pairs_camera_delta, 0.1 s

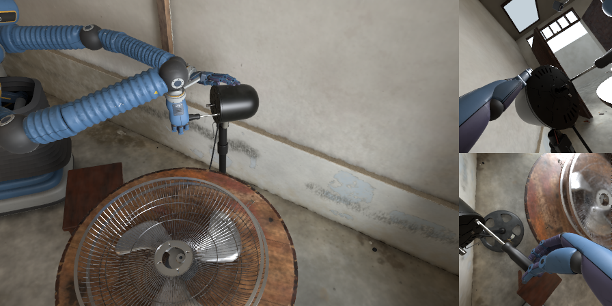R -181 -128 1153, -24 3 97, 19 98 1, 21, tips 13 25 144, 23 62 143, 6 61 143, -10 47 135. L -51 -212 1308, 52 85 13, -71 34 62, 23, tips 61 -120 84, 24 -154 118, 2 -162 124, -16 -150 121. Camera 1616, 5 -68 -73

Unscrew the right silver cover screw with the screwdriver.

R: position x=+6 y=-1 z=+4 rotation rx=-6.8 ry=+1.3 rz=-2.5 grip=-15 thumb thumb_x=+6 thumb_y=+28 thumb_z=-2 index index_x=-3 index_y=-20 index_z=-8 middle middle_x=-1 middle_y=-10 middle_z=-5 ring ring_x=+0 ring_y=+0 ring_z=-1 | L: position x=-16 y=+30 z=+7 rotation rx=-1.0 ry=-6.2 rz=+6.4 grip=-15 thumb thumb_x=+1 thumb_y=+0 thumb_z=+0 index index_x=+6 index_y=+25 index_z=+17 middle middle_x=-3 middle_y=+23 middle_z=+15 ring ring_x=+6 ring_y=+23 ring_z=+14
